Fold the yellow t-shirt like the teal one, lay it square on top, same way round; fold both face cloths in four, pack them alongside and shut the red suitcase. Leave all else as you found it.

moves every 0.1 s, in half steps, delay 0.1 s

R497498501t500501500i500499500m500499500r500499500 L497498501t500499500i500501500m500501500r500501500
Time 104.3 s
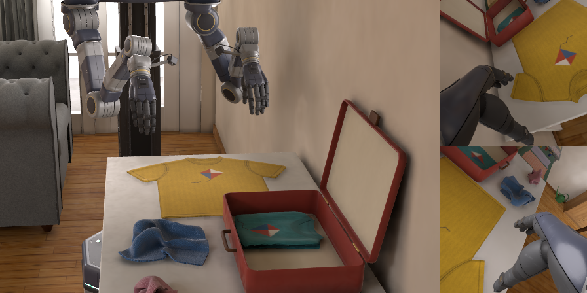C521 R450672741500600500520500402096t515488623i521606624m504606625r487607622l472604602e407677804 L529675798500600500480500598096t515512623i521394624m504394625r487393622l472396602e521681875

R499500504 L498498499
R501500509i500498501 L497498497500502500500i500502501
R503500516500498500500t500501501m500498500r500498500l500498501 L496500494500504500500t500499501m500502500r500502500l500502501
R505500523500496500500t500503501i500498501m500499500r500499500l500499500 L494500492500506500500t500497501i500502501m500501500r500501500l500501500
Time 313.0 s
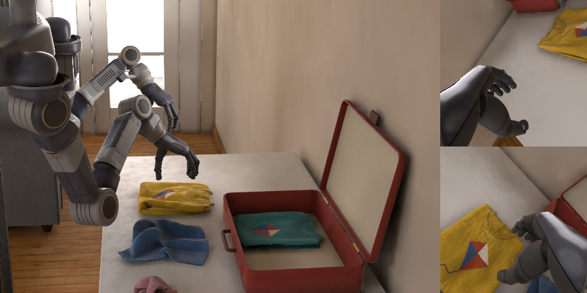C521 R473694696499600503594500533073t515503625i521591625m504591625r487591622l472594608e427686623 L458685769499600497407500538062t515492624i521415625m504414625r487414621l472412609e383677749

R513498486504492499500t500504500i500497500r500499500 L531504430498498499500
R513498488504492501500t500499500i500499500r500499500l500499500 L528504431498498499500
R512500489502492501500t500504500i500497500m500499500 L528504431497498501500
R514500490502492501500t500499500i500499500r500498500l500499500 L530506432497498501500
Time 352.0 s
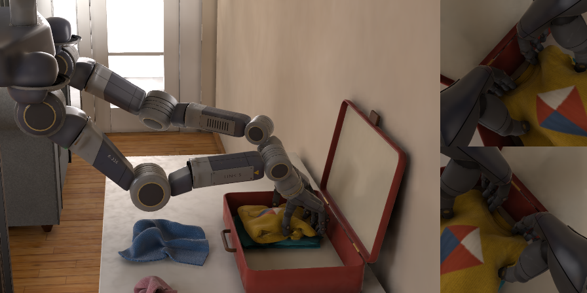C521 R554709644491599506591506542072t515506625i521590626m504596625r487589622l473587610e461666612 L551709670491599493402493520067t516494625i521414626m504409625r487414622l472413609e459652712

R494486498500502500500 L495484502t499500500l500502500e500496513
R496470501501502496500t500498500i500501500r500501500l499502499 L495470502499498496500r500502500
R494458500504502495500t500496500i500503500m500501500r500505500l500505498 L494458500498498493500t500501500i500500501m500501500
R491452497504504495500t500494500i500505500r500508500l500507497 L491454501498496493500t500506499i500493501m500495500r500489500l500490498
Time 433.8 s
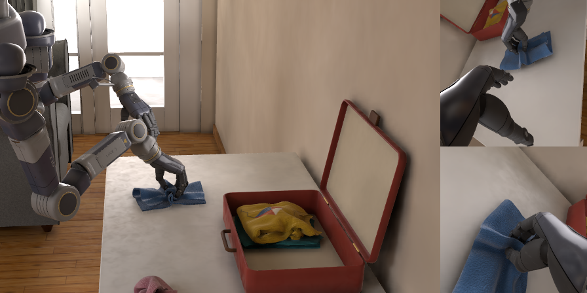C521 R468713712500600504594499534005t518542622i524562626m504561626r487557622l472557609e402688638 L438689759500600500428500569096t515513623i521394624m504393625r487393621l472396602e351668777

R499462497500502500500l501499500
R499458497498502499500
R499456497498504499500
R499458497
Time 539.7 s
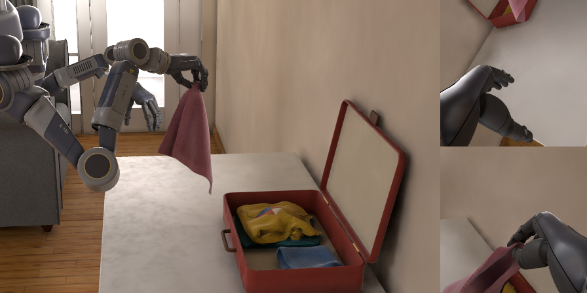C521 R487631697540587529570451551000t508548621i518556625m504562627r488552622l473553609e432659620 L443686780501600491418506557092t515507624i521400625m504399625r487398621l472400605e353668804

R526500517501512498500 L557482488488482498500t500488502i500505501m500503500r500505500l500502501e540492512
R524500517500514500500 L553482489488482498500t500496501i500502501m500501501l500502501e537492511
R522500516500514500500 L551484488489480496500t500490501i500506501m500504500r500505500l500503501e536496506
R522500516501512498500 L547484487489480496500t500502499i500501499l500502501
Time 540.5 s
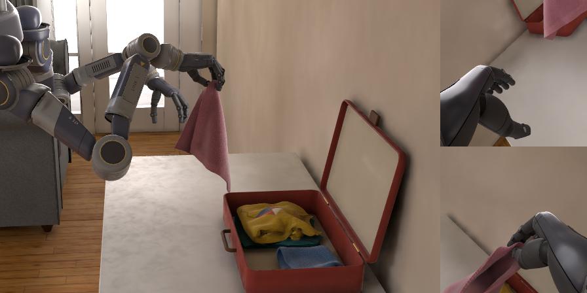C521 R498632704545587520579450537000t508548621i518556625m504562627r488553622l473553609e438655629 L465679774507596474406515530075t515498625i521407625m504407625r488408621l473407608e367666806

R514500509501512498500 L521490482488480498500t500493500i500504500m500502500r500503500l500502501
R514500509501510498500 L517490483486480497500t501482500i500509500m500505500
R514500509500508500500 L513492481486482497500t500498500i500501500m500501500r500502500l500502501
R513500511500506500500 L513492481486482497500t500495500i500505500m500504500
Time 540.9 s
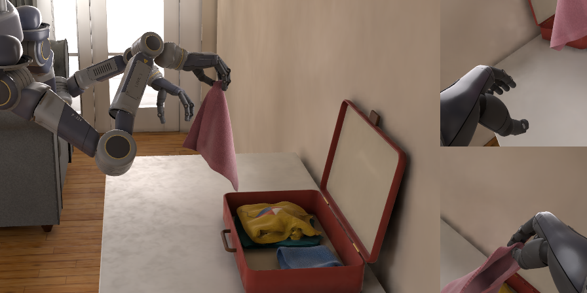C521 R502632707547587517581450531000t508548621i518556625m504562628r488553622l473553609e440653633 L469677771513593466403519514057t515486625i521415625m504412625r488411621l473409609e368669803

R514500509500506500500 L513492481484480497500t500507500i500499500m500502500r500502500l500502501
R512500508500506500500 L513492481484480497500
R512500508501508498500e507488509 L511494481486480497500t500504500i500499500m500501500
R514500509501508498500 L511494481486482497500
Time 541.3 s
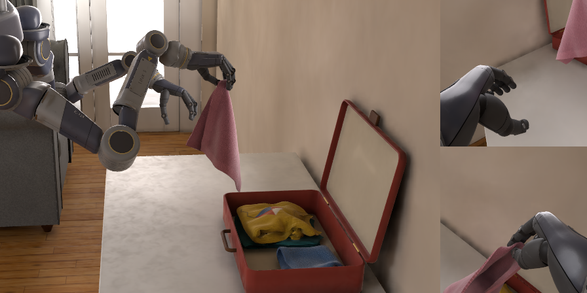C521 R505633709548587515583450526000t507548621i518556625m504562628r488553622l473553609e441652636 L473676766521588458402521497063t515492625i521414625m504414625r488413621l473412609e369673799

R512498508500506500500 L511494481486482497500r500502500l500501500
R512500508500506500500 L511492481484480497500t500496500i500502500m500501500e500514481
R512500508500506500500 L509492480484480497500t500498500m500502500
R510500508500506500500 L508494482486482497500t500495500i500503500l499498499
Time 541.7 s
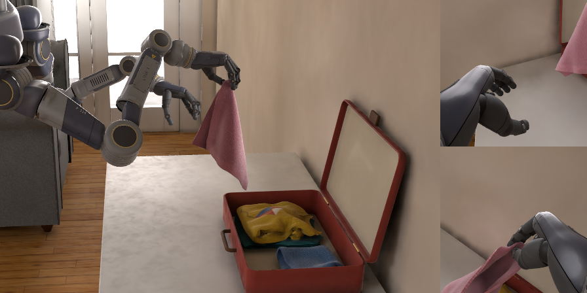C521 R508633711548587513584450523000t507548621i518556625m504562628r488553622l473553609e442650638 L475674763528583452404522482061t515491625i521415625m504414625r488414621l473416610e369676796

R511500506500506500500 L509494480486482497500t500500499i500501500m500502500r500502500
R511500506500506500500 L509494480484480497500t500496500i500502500l499498499
R510500508501508498500 L507496479484480497500t500501500i501500500l499497498
R510500508501508498500 L507496481486482497500i500501500m500501500l499498499
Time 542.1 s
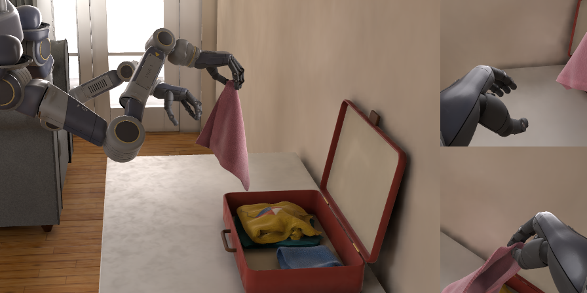C521 R511633713549587510585450518000t507548621i518556625m504562628r488553622l473553609e443648642 L478673758538576447409521464056t515487625i521417625m504416625r488416621l473417611e369682787

R510500508500506500500 L507494481486482497500t499500500r500502500l499496498
R508500507500506500500 L507494479486480497500i500501500m500502500l499499498
R509498505500506500500 L505496480486480497500t500500499m500501500l499496498
R507498505500506500500 L505498480484480497500t501495500i500503500m500502500l500500498
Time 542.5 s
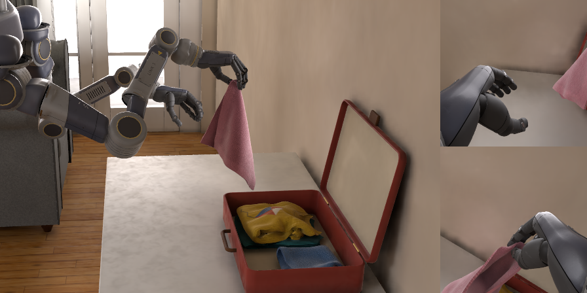C521 R514634715549587508585450515000t507548621i518556625m504562628r488553622l473553609e444647644 L480672754546570446415518451055t515488625i521418625m504418625r488418621l473417611e369685782

R507498505500506500500 L505496479484482497500t500499500m500502500r500502500l500499499
R507500505500506500500 L505496479485482499500t500495500l500502500
R504500506501506498500 L503498480485480499500t499500500i500501500m500502500l500502500
R502500505501508498500 L503498480486480497500t500501500
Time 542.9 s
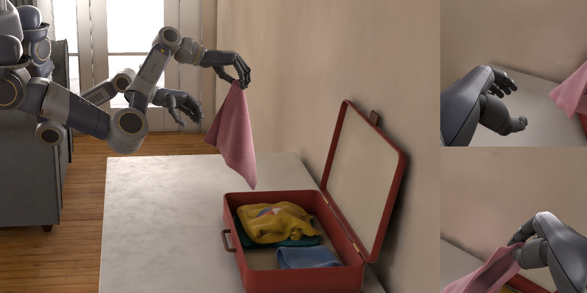C521 R516634716550587505586450510000t507548621i518556625m504562628r488553622l473553609e445645648 L482671750556562445424511435049t515484624i521420625m504420625r488420621l473417609e369688772

R503498503500508500500 L503498480486482497500t500501500r500502500l500502500
R503498503500506500500 L503498480484482497500i500501500m500501500
R503500503500506500500 L501500479484480497500l500502500
R502500501500506500500 L500500481486482497500t500495500i500503500m500502500l500501500
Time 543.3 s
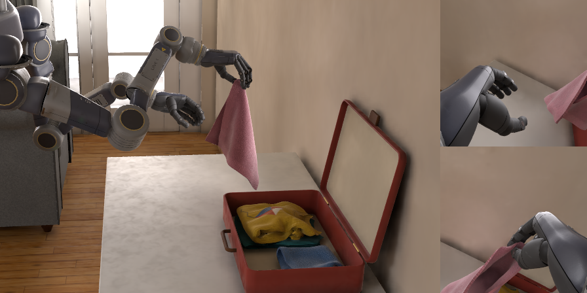C521 R517634717550587503587450506000t507548621i518556625m504562628r488553622l473553609e445644651 L484671746565554447435505424049t515485624i521421626m504421625r488421621l473419609e369690766

R500498500500506500500 L501498484490486499500t500498500i500502500l500501500
R497498501 L500498487492490499500t500496500i500503500
R497500501500502500500 L499500491494492498500t500501500i500500499
Li500499500
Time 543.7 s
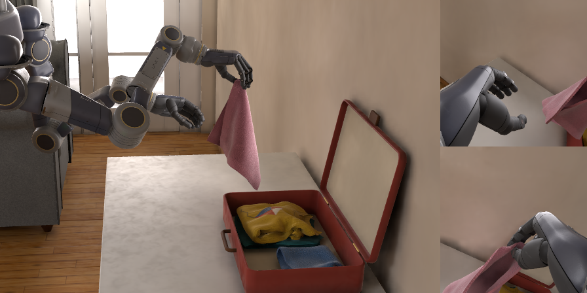C521 R517634718550587501587450503000t507548621i518556625m504562628r488553622l473553609e445643652 L484671743571550450442500419044t515482624i521424625m504423625r488421621l472420609e370691764

Li500499500
L498498499500500500500
hold
hold
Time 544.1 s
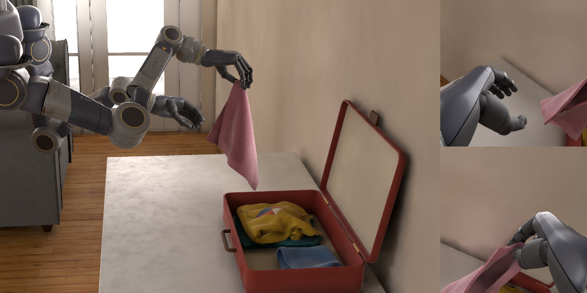C521 R517634717550587501587450503000t507548621i518556625m504562628r488553622l473553609e445643652 L484671743571550450442500418046t515483624i521423625m504423625r488421621l472420609e370691764

hold
hold
hold
hold
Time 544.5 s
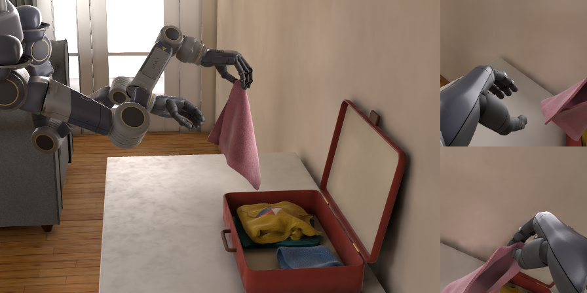C521 R517634717550587501587450503000t507548621i518556625m504562628r488553622l473553609e445643652 L484671743571550450442500418046t515483624i521423625m504423625r488421621l472420609e370691764

hold
hold
hold
hold
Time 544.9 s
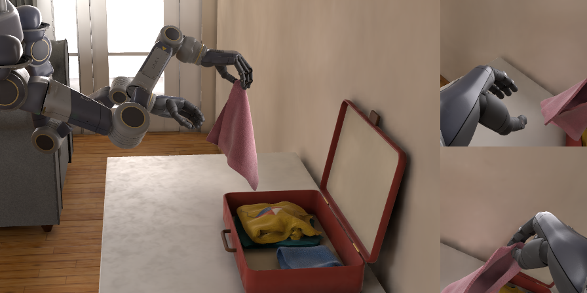C521 R517634717550587501587450503000t507548621i518556625m504562628r488553622l473553609e445643652 L484671743571550450442500418046t515483624i521423625m504423625r488421621l472420609e370691764

hold
hold
hold
hold
L496498492500496500500
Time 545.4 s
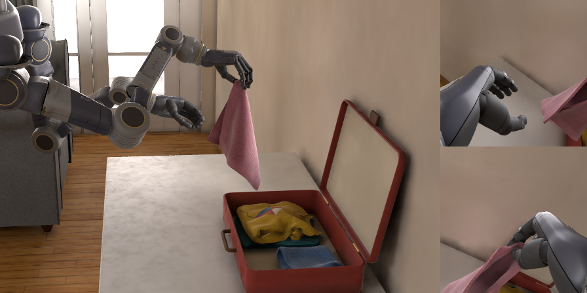C521 R517634717550587501587450503000t507548621i518556625m504562628r488553622l473553609e445643652 L484671743571550450442500418046t515483624i521423625m504423625r488421621l472420609e370691764

L497496484500492500500t500501500i500499500m500499500l500499500
L497494473499486497500
L497494467499480497500t500502500r500499500
L499494461499478497500
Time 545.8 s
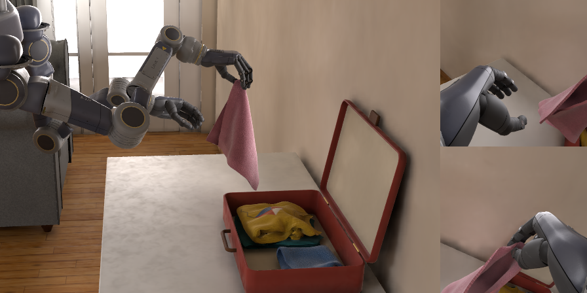C521 R517634717550587501587450503000t507548621i518556625m504562628r488553622l473553609e445643652 L484670738576549457451500413047t515484624i521422625m504422625r488421621l472419609e373690764

L501494460499476497500i500499500m500499500l500499500e559486512
L502496463499474497500
L505496468499474497500
L511500474499482497500
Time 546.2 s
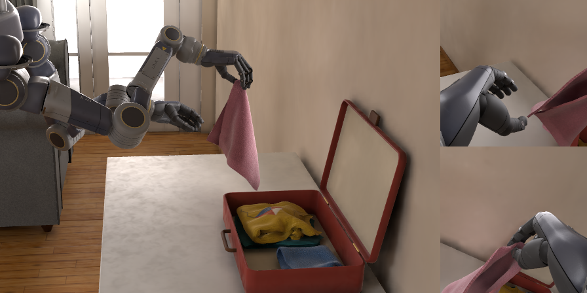C521 R518634717550587501587450503000t507548621i518556625m504562628r488553622l473553609e445643652 L485669731584547472469500405049t515485624i521421625m504421625r488421621l472418609e386687764

L518504479500490500500l500501500
L527506484500494500500
L534510488500494500500t500499500r500501500
R498498499 L536512489500494500500i500501500m500501500
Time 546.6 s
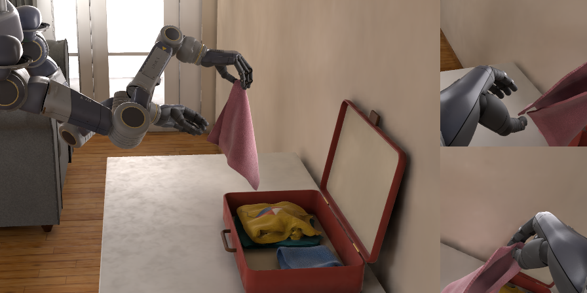C521 R517634717550587501587450503000t507548621i518556625m504562628r488553622l473553609e445643652 L491671727586547478475500403049t515485624i521421625m504421625r488421621l472419609e395684763

L534512488500496500500i500501500r500502500l500501500
L529510491t501495500i500503500m500502500
L523508493t500498500i500502500m500502500l500502500
L515508495500500500500t500495500i500503500
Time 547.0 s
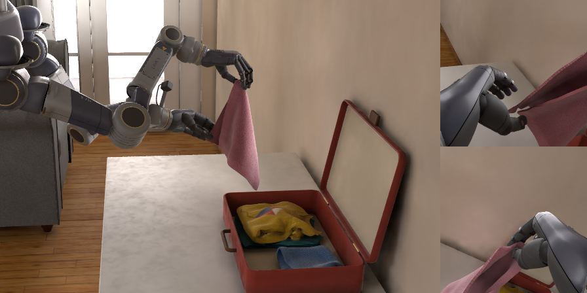C521 R518634717550587501587450503000t507548621i518556625m504562628r488553622l473553609e445643652 L498674726586547480477500403044t515482624i521423625m504423625r488422621l472420609e400682761

L510504495t500501500i500501500
L505502498t500501500
Li500499500
hold
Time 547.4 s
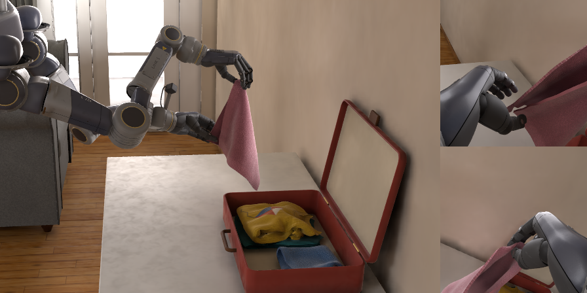C521 R518634717550587501587450503000t507548621i518556625m504562628r488553622l473553609e445643652 L500675725586547480477500403043t515482624i521424625m504423625r488423621l472421609e401681761

hold
hold
hold
L496496501
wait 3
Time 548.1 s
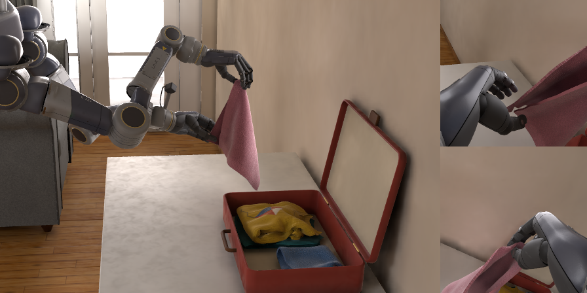C521 R518634717550587501587450503000t507548621i518556625m504562628r488553622l473553609e445643652 L500674725586547480477500403044t515483624i521424625m504423625r488423621l472421609e401681761

Lt500497500i500501500m500501500r500503500l500503500
Lt501490498i500505499m500503499
Lt500497500i500502500m500501500
Lt501490498i500506499m500504499
Lt500503501i500499501m500500501r500503500l500503500
Lt500492499i500505500m500503500
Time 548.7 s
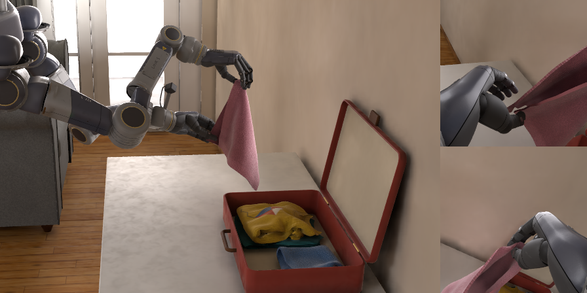C521 R518634717550587501587450503000t507548621i518556625m504562628r488553622l473553609e445643652 L500674725586547480477500403032t516474623i521428625m504426625r488425621l472424609e401681761

Lt499503501i500501500
Lt500495499i500504499
Lt500502501i500502500m500503500r500503500l500503500
Lt500497500m500501500
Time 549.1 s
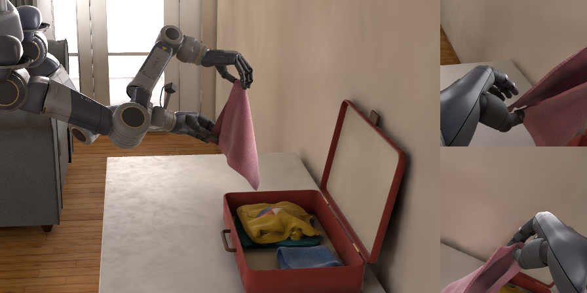C521 R518634717550587501587450503000t507548621i518556625m504562628r488553622l473553609e445643652 L500674725586547480477500403028t515473623i521431625m504428625r488428621l472427609e401681761

Lt501488497i500506499m500503499
Lt500499500i500501500m500501500
Lt500493498i500504499m500503499r500503500l501503500
Lt499506502i500500501m500504501
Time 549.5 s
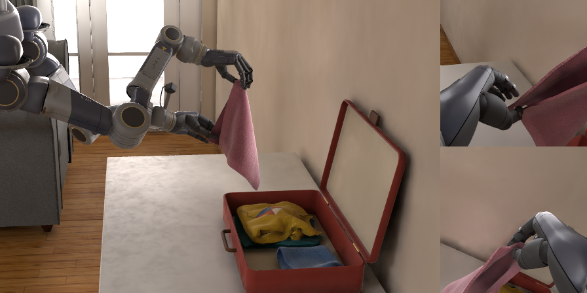C521 R518634717550587501587450503000t507548621i518556625m504562628r488553622l473553609e445643652 L500674725586547480477500403018t516466622i521435624m504431625r488431621l472429609e401681761

Lt500495499i500503500m500501500
Lt500505502i500499501m500501501
Lt500500501i500501500r500503500l500503500
Lt501492498i500505499m500504499
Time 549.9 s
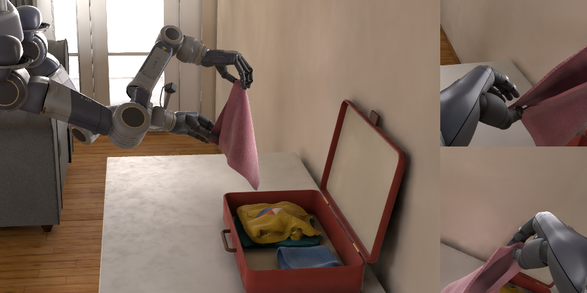C521 R518634717550587501587450503000t507548621i518556625m504562628r488553622l473553609e445643652 L500674725586547480477500403020t515469624i521436625m504433625r488434621l473433609e401681761

Lt500499500i500501500m500501500
Lt501491497i500505499m500503499
Lt499503502i500500501m500502501r500502500l500503500
Li500502500m500504500r500503500
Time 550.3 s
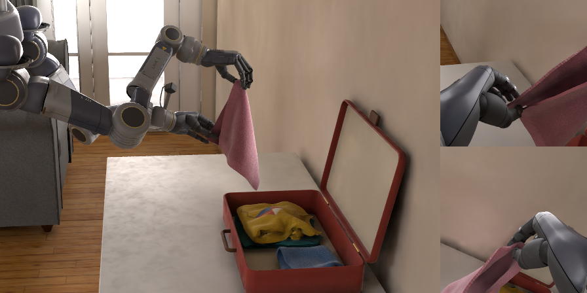C521 R518634717550587501587450503000t507548621i518556625m504562628r488553622l473553609e445643652 L500674725586547480477500403010t516463622i521440624m504436625r488436621l473435609e401681761

Lt499505501i500499500m499500500r500505500l500504500
Lt501489497i500506499m500503499r500506500l500505500
Lt500497500i500502501m500503500r500502500l500503500
Li500502501m500504501r500501500l500501500
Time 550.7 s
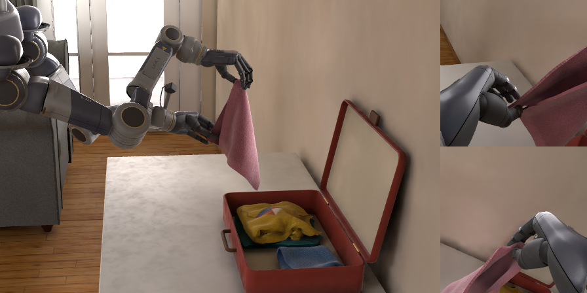C521 R518634717550587501587450503000t507548621i518556625m504562628r488553622l473553609e445643652 L500674725586547480477500403004t516460623i521443625m504439625r488442621l472441609e401681761

Lt499504501i500499500m500499500r500502500l500501500
Lt501488496i500508498m500503499r500505500l500504500
Lt503474489i499515495m500507497
Lt505466483i499519492m500510496
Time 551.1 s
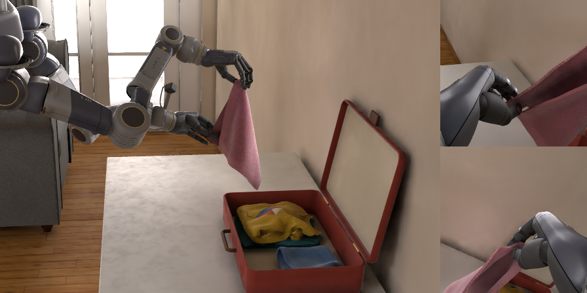C521 R518634717550587501587450503000t507547621i518556625m504562628r488553622l473553609e445643652 L500674725586547480477500403001t515459623i521444625m504443624r488446621l472444609e401681761

Lt504468483l500502500
Li497519491m501508497r500502500l500502500
Li492517492
Lt504472484m501509497
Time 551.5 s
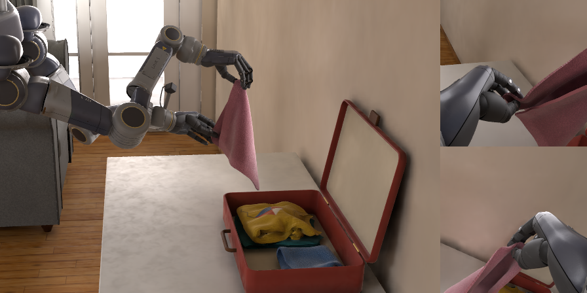C521 R517634717550587501587450503000t507547621i518556625m504562628r488553622l473553609e445643652 L500674725586547480477500403000t512454621i519444625m504443625r488448621l472446609e401681761

L498500499i501520491r500501500l500501500
Lm501510496
Li502521491
Lt508472484r500501500
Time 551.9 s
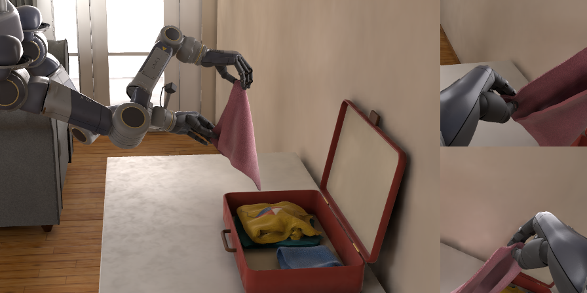C521 R517634717550587501587450503000t507547621i518556625m504562628r488553622l473553609e445643652 L500674725586547480477500403000t511454621i518444625m503442626r488449621l472447609e401681761

hold
Ll500501500
hold
hold
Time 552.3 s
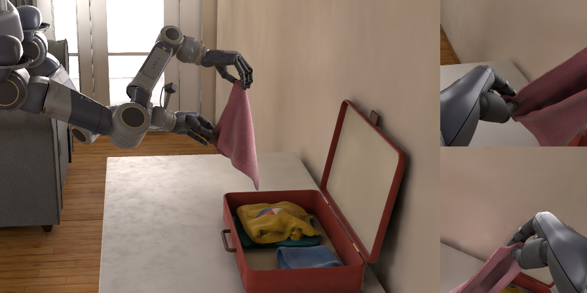C521 R517634717550587501587450503000t507547621i518556625m504562628r488553622l473553609e445643652 L500674725586547480477500403000t511454621i518444625m503442626r488450621l472448609e401681761

hold
hold
hold
hold
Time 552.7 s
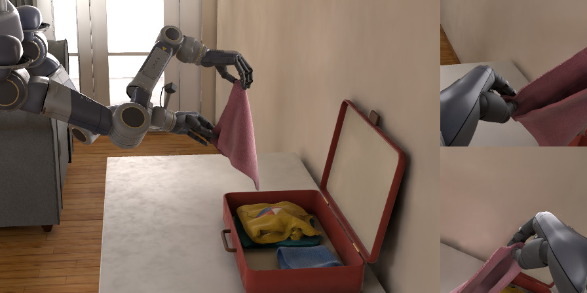C521 R518634717550587501587450503000t507547621i518556625m504562628r488553622l473553609e445643652 L500674725586547480477500403000t511454621i518444625m503442626r488450621l472448609e401681761

hold
hold
hold
hold
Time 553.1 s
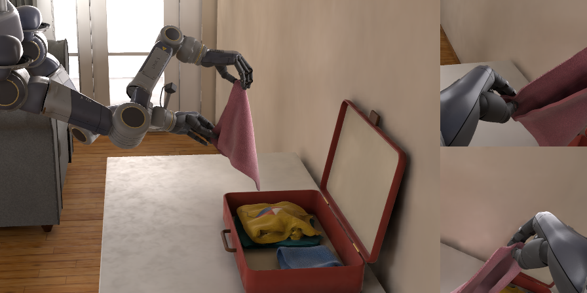C521 R518634717550587501587450503000t507547621i518556625m504562628r488553622l473553609e445643652 L500674725586547480477500403000t511454621i518444625m503442626r488450621l472448609e401681761

hold
hold
hold
hold
R496498499 L497498503502502501500
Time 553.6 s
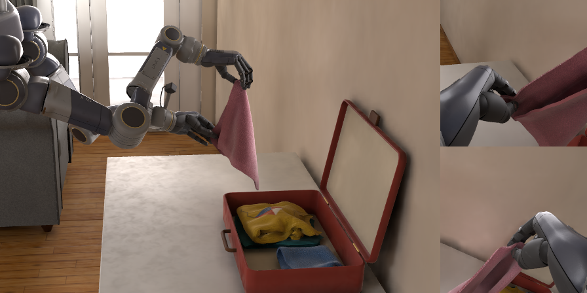C521 R518634717550587501587450503000t507547621i518556625m504562628r488553622l473553609e445643652 L500674725586547480477500403000t511454621i518444625m503442626r488450621l472448609e401681761

R494500498 L497498509503506503500
R492500499500498500500 L495498513504512506500e493500521
R490502499 L494496517508516507500
R488502498500498500500 L495492521510518508500
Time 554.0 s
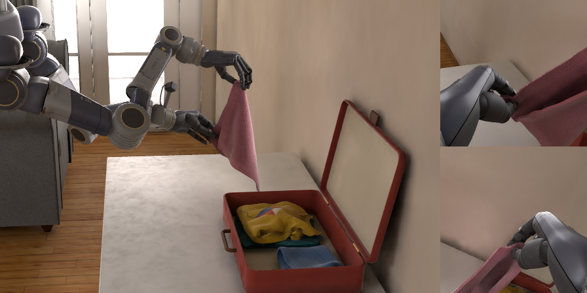C521 R517635717550587502587450504000t507547621i518556625m504562628r488553622l473553609e445644652 L499674727583550476471502404000t511454621i518444625m503442626r488450621l472448609e399682765

R488504498499496502500 L494492523509520510500
R486504497 L494492523509520510500
R486504497500498500500 L494492523509520510500
R488504498500496500500 L496492524509520510500
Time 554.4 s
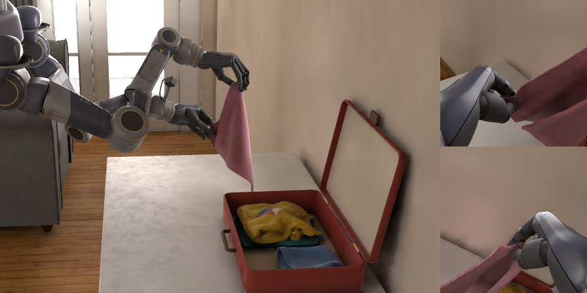C521 R514636717549587503587451506000t507547621i518556625m504562628r488553622l473553609e444646650 L498673732575558468457506410000t511454621i518444625m503442626r488450621l472448609e395682769

R488506498 L496490524512520508500
R488506498499496502500 L494490523512520508500
R486506497499496502500 L495490521514518507500
R486504497501496503500 L495488521517518506500
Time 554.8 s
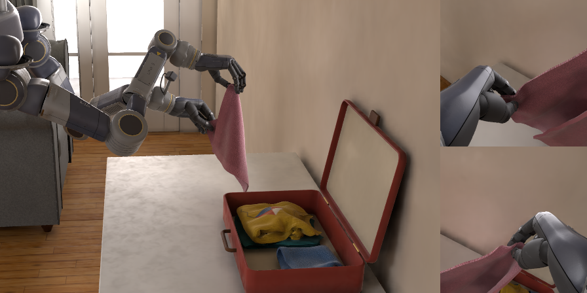C521 R512637717548588504587452508000t507547621i518556625m504562628r488553622l473553609e444647649 L497672737567565463445509417000t511454621i518444625m503442626r488450621l472448609e393682773

R486504497501496503500 L495488521517518506500
R488506498500496500500 L495488521517518506500e501484532
R487506500500496500500 L493486519517518506500e503482533
R487504500499494502500 L493486519515518505500e504482531
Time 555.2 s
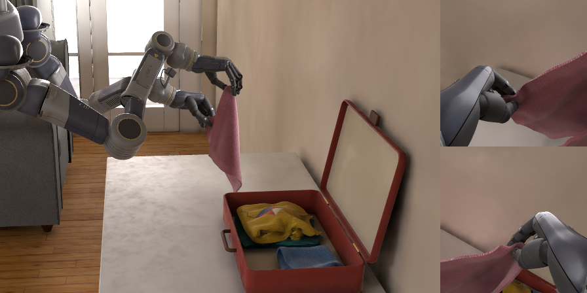C521 R510639717547588505587453511000t507547621i518556625m504562628r488553622l473553609e443649648 L496670741558572463433517427000t511454621i518444625m503442626r488450621l472448609e393679779

R486504497 L495486520515518505500
R486506497499496502500 L495484520517518506500
R485508499499496502500e498504489 L493484519517518506500
R485506499500494500500 L493484519517518506500
